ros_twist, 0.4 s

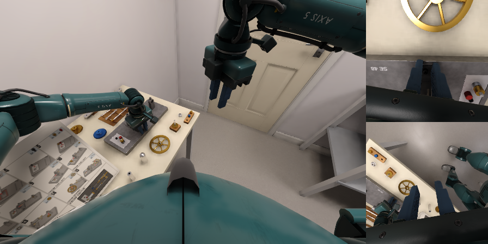R 395 -93 343, -1 1 -100, -88 -47 1, 28. L 519 195 40, 5 5 -100, -74 67 0, 16. Base. Head 0 50. Camera 106 0 592, 64 0 -77, 0 -100 0

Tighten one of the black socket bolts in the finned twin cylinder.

right_twist: {linear: {x: 0.000, y: 0.000, z: 0.000}, angular: {x: 0.00, y: 0.00, z: 0.00}}
right_gripper: {position: 0.028}
left_twist: {linear: {x: 0.016, y: 0.011, z: 0.001}, angular: {x: 0.00, y: -0.01, z: 1.63}}
left_gripper: {position: 0.013}
cmd_vel: {linear: {x: 0.000, y: 0.000}, angular: {z: 0.000}}
head: {pan: 0.00, tilt: 0.00}
